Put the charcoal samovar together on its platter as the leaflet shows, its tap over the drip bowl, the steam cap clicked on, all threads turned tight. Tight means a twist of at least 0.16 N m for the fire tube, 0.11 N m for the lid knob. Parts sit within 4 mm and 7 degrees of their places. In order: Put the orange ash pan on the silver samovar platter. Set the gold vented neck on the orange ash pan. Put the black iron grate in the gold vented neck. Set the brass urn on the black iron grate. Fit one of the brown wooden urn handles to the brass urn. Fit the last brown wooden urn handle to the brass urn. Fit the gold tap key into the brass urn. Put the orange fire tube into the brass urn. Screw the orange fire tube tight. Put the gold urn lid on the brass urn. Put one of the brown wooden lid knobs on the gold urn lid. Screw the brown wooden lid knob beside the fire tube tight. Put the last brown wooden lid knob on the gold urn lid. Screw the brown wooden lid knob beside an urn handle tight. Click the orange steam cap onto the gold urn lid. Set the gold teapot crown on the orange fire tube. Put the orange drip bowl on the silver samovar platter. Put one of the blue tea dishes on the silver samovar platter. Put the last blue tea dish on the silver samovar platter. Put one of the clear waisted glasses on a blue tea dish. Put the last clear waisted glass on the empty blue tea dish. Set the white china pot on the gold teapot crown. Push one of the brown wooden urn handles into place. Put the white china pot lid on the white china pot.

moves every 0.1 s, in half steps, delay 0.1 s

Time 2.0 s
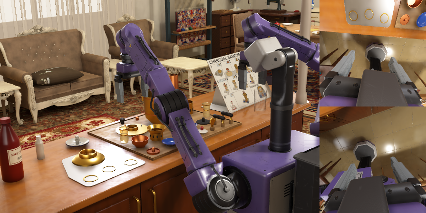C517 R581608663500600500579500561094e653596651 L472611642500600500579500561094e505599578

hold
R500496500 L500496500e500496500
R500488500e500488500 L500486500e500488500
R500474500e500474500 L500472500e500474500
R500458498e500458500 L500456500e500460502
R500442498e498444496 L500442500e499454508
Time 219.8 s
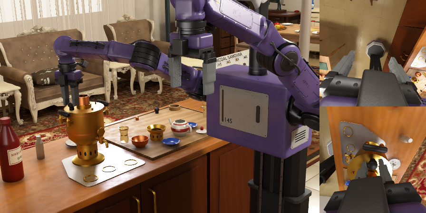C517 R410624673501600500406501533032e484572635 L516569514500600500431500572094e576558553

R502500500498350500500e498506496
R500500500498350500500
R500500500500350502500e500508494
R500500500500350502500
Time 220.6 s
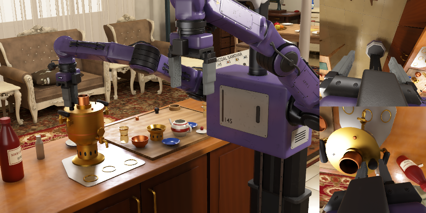C517 R410624673501600500465500406032e484573634 L516569514500600500431500572094e576559553

R502498500498488500468
hold
R502498500
R500500500500500500500
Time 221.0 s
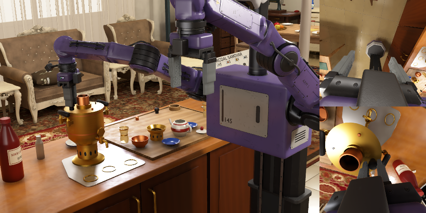C517 R410624673501600500474500403024e484573634 L516569514500600500431500572094e576558553

hold
R502500500500528500500
R502500500500572500500e500500500
R502502500500614500500
R500502500500638500500e498502500
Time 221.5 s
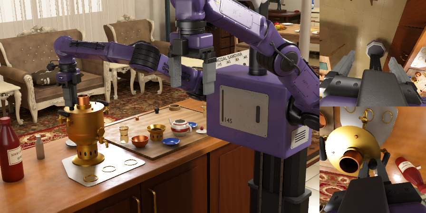C517 R410624673500600500457500410024e484573634 L516569514500600500431500572094e576558553

R500502500500646500500
R500504500500648500500e498500500
R500504500502650500500
R500504500502650498500e500500500
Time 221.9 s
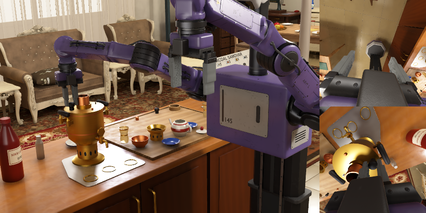C517 R410624673500600500406500465024e484573634 L517569514500600500431500572094e576558553

R500504500502650498500
R500504500500650498500e500502500
R500504500500650500500
R500504500500650500500e500502500
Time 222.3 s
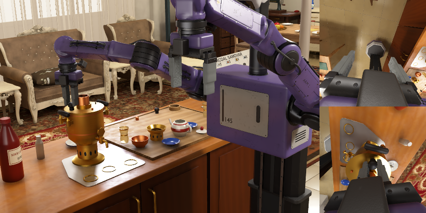C517 R410624673500600500410500543024e484572635 L517569514500600500431500572094e577558553

R500504500500650498500
R500504500500650498500e500500500
R500504500500650498500
R500504500502652498500e498502500
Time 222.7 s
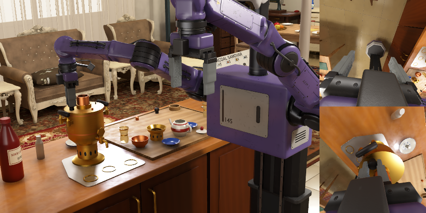C517 R410624673500600500468500595024e484572635 L517569514500600500431500572094e576559553

R500504500502652498500
R500504500502652498500e498502500
R498504500502650500500
R500504500502650500500e500502498
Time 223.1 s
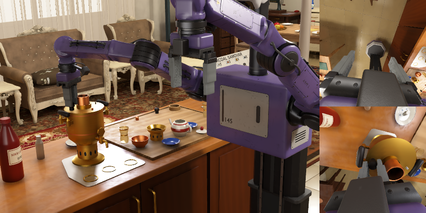C517 R410624673501600500547500588024e485571635 L517569514500600500431500572094e576559553

R500504502502650500500
R500504502502650500500e500502500
R500504502502650500500e498502500
R500504502502650498500
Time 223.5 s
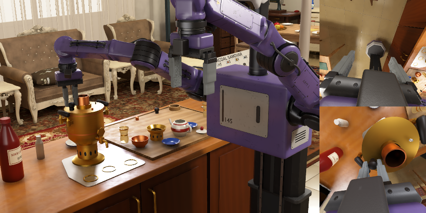C517 R410624673500600500596500528024e485571635 L517569514500600500431500572094e576559553

R500504502502650498500e498502498
R500504502500652498500
R500504502500652498500e498504498
R500504502500650498500
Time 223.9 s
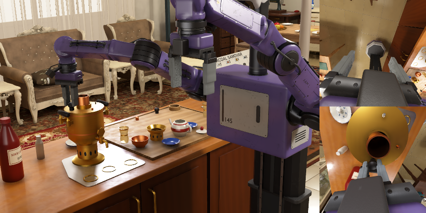C517 R410624673500600500587500450024e485571635 L517569514500600500431500572094e577558553

R500504502500622498500
R500504502500578498500
R500502502500538498500
hold
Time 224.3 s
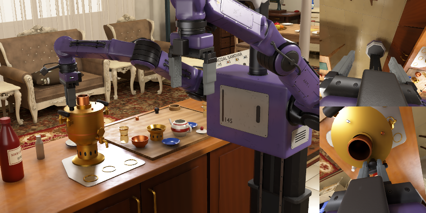C517 R410624673500600500542500409024e485570635 L517569514500600500431500572094e577558553

hold
hold
hold
R502502502500500500510
R502502500500500500508
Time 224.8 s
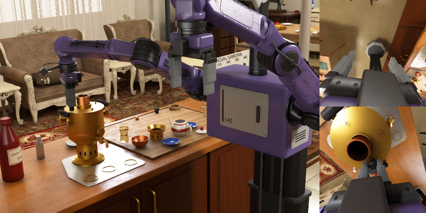C517 R410624673500600500539500408024e485570636 L517569514500600500431500572094e577558553

hold
R500500500
R500500500500490500500e498506498
R500498500500450500500e498506498
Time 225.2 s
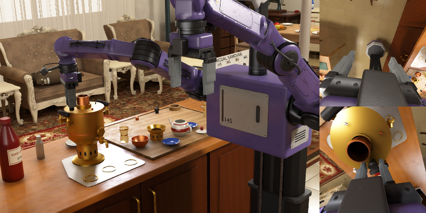C517 R410624673500600500539500408032e485570635 L516569514500600500431500572094e576558553

R500498500500408500500
R500498500500372500500e498502500
R500498500500356500500
R500498500498352500500e498504498
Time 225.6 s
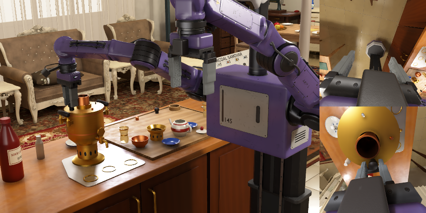C517 R410624673500600500576500435032e485571635 L516569514500600500431500572094e576559553

R500498500498350500500
R500498500498350500500e498504498
R500500500500350500500
R500500500500350500500e500502498
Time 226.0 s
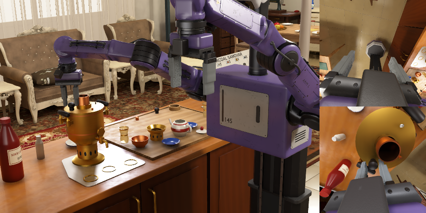C517 R410624673500600500600500509032e484571635 L516569514500600500431500572094e576558553

R500500500500350500500
R502500500498350500500e500502498
R502500500498350500500
R502500500498350500500e498506498
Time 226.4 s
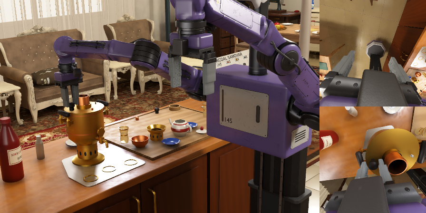C517 R410624673501600500563500578032e485571635 L516569514500600500431500572094e577558553

R500498500500350500500
R500498500500350500500e498506498
R500498500500350500500
R500500500500350500500e498504498
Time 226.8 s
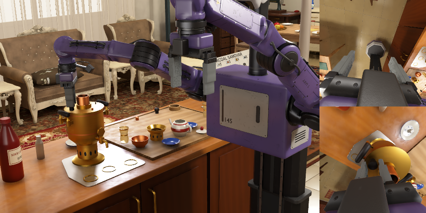C517 R410624673501600500488500599032e484571635 L516569514500600500431500572094e576558553

R500500500498348500500
R500500500498348500500e498504498
R500500500498348500500
R500500500500350500500e498508494
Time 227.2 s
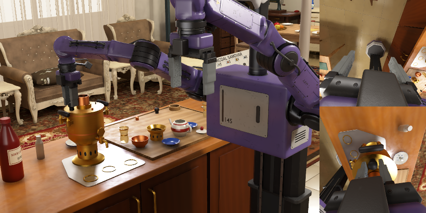C517 R410624673501600500420501560032e484571635 L516569514500600500431500572094e576558553

R502500500500350500500
R502500500500350500500e500508494
R502500500498350500500
R500500500498350500500e498508496
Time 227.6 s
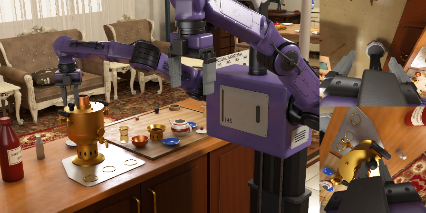C517 R410624673501600500401501484032e484572635 L516569514500600500431500572094e576558553

R500500500498350500500
R500500500498350502500e498508496
R500500500498360502500
R500500500500398500500
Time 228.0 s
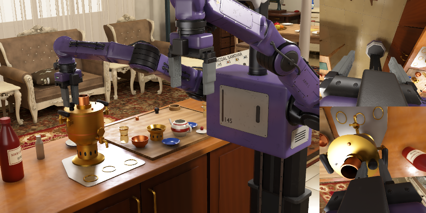C517 R410624673501600500443500418032e484573634 L516569514500600500431500572094e576558553

R500498500500442500500
hold
R500498502500494500468
hold
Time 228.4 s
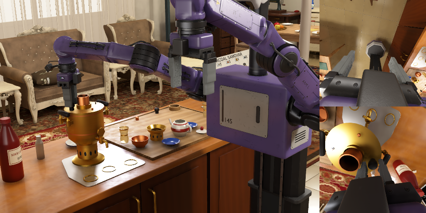C517 R410624673501600500474500403032e484573634 L516569514500600500431500572094e576559553

R500500500
hold
R502500500500510500500
R502502500500548500500e500502496
R502502500500592500500
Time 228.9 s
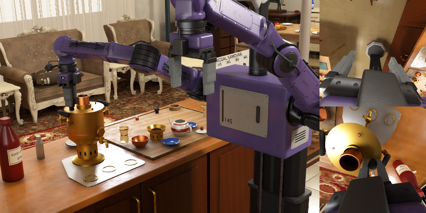C517 R410624673501600500474500404024e484573634 L516569514500600500431500572094e576559553

R500502500500628500500e500500498
R500504500502644500500
R500504500502648500500e500500500
R500504500502650500500
